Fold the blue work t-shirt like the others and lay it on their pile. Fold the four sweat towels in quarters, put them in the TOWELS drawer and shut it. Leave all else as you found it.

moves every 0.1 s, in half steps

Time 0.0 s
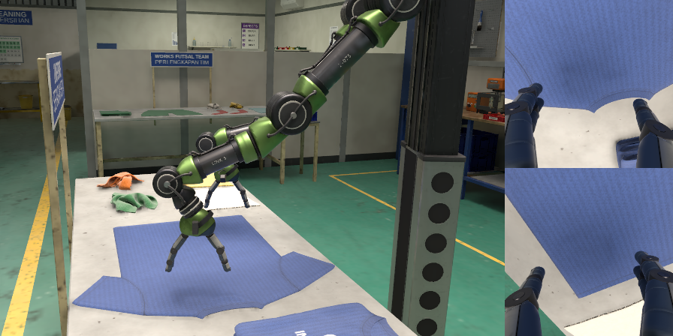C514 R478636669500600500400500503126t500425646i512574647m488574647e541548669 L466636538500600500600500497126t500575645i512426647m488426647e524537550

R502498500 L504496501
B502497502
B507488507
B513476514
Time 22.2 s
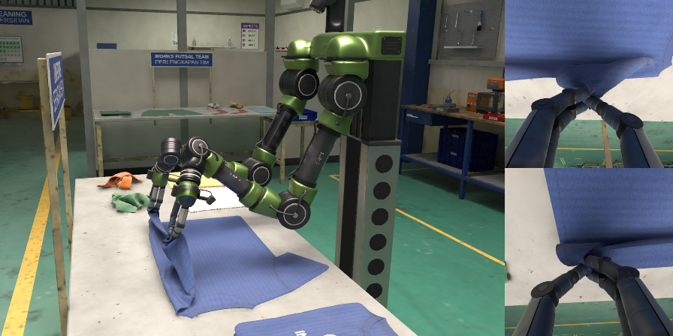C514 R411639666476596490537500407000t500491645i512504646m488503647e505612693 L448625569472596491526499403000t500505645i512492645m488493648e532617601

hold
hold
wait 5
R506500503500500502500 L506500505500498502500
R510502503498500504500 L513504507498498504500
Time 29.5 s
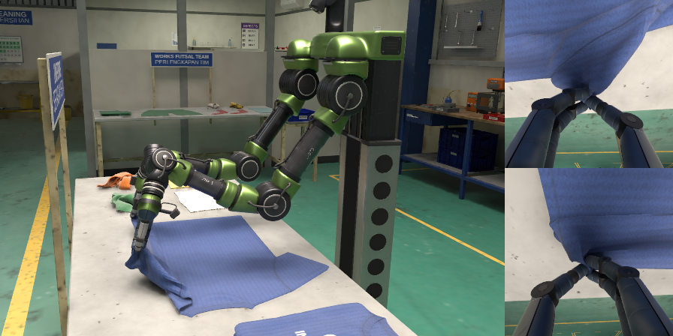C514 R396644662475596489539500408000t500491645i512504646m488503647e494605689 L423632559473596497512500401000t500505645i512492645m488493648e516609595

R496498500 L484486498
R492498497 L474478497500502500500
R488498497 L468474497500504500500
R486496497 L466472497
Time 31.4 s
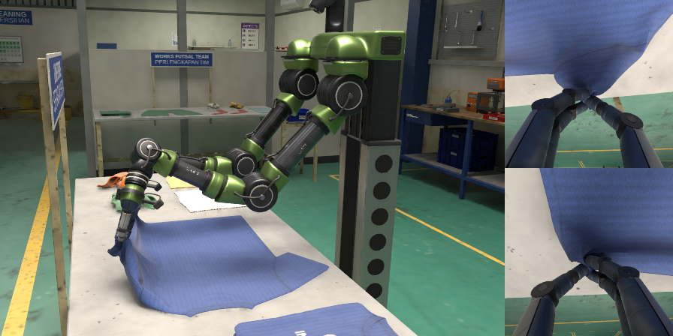C514 R392643660475596489539500408000t500491645i512504646m488503647e491602687 L413625557472596498509500400000t500505645i512492645m488493648e506601593

R514498505 L522498506500496502500
R519498508497502506500 L533500509499494506500
R521498508497502508500 L541502512499494508500
R525500511497502508500 L549504513499492508500
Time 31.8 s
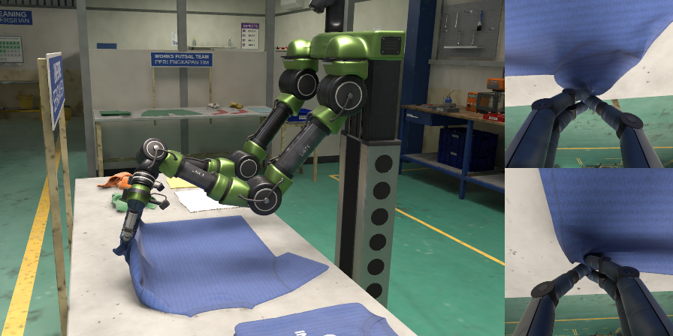C514 R395643661472595488538500408000t500491645i512504646m488503647e494605689 L417625559470595497511500401000t500505645i512492645m488493648e510605594

R529500511497502510500 L555506515497490510500
R533502511495502510500 L563510518497488510500
R535502511495504512500 L568512521497488512500
R535502511495504512500 L570514521499486512500
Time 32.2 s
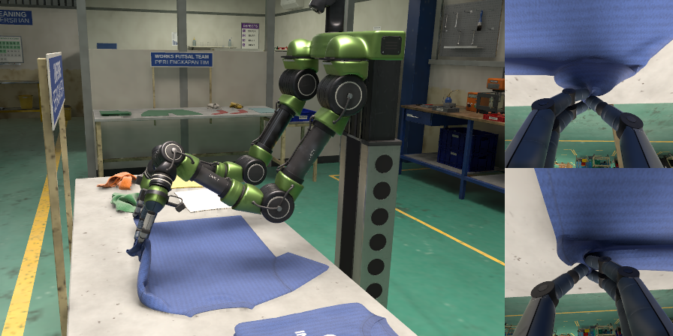C514 R399644663466593487537500407000t500491645i512504646m488503647e501610691 L427626561465593493518500402000t500505645i512492645m488493648e520612597

R535502513495504514500 L572516521499486514500
R535504513495502514500 L572520521497486514500
R533508513495504514500 L572524523495484514500
R531510511495504514500 L572526523495484514500
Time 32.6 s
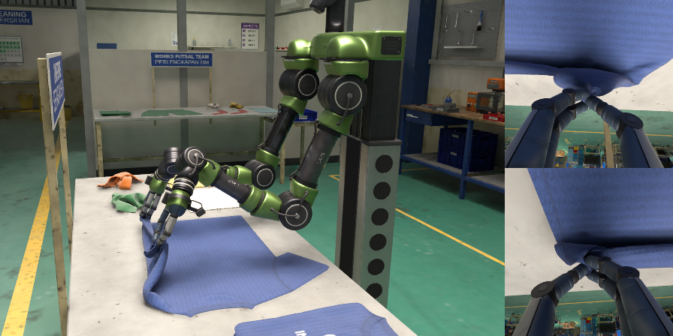C514 R405645665459590485535500406000t500491645i512504646m488503647e509615695 L439630565458590488526500404000t500505645i512492645m488493648e535618600

R531512511495504514500 L572530523497484514500
R531514511495502514500 L570534523497484514500
R529516511495502514500 L568536523495484514500
R529516511497504514500 L564538520495484512500
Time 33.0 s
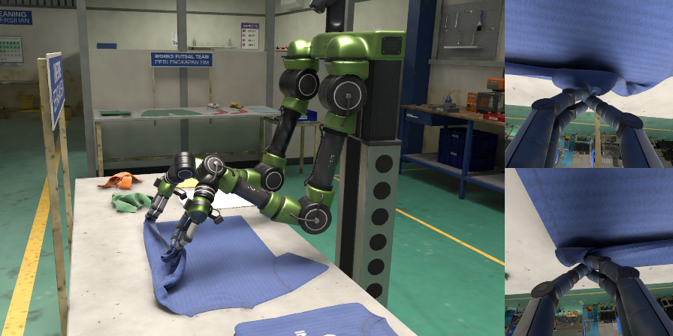C514 R410647666452586483533500406000t500491645i512504646m488503647e517619699 L451635568452585481536500407000t500505645i512492644m488493648e550623604

R527516511497504514500 L562540520495486512500
R527518511497504512500 L558542520495486510500
R525518511495502512500 L556546520495486510500
R525518511497502510500 L552546519495488510500
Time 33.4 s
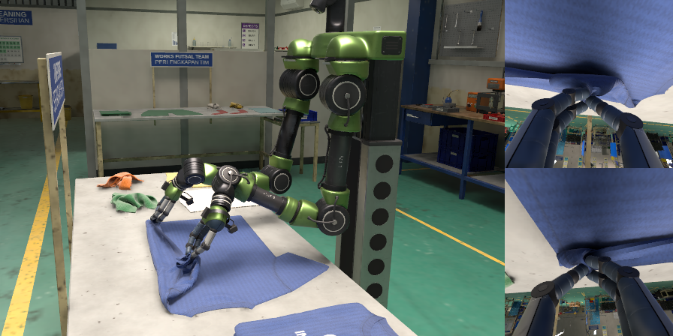C514 R414650668445581482531500405000t500491645i512504646m488503647e525621702 L461643572448582474544500410000t500505645i512492644m488493648e564624605

R523518508497502510500 L547544517495490510500
R520516506497502510500 L541540514497490508500
R516514506497502508500 L535538511497492506500
R512512505497502506500 L527532509497492506500
